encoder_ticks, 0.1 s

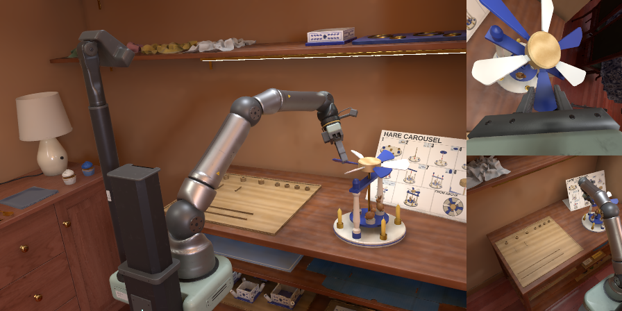R joints 15 42 -7 61 -27 88 49, 575 -301 1053, -32 -44 -84, -83 -30 48, 38. Torso joints 470. Camera -850 -786 1594, 79 53 -32, 52 -85 -10
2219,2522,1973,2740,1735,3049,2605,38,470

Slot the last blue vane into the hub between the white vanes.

2214,2512,1973,2761,1728,3030,2607,28,470
